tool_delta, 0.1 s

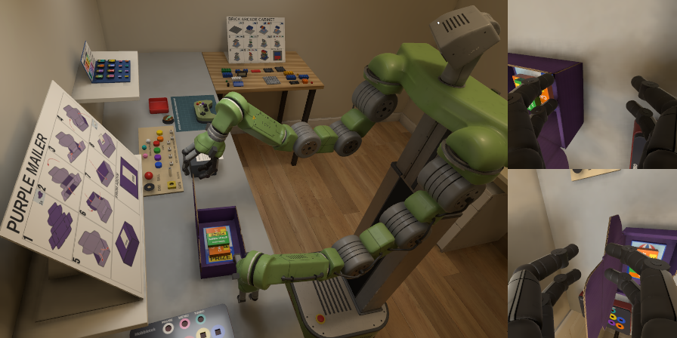R -116 715 746, -43 90 -9, 88 44 19, 32, tips 19 -24 146, 18 24 147, -18 24 147, -18 -24 147. L 65 919 491, -8 91 40, 18 41 -89, 94, tips 18 55 147, 18 -55 146, -18 -55 147, -18 55 147. Base. Camera 1767, 7 68 73, 99 -11 0

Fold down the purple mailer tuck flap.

R460500499500500500492t500504500i500495500m500495500r500505500 L500502504500500500501t500499500i500500500m500500500r500500500 B500500500
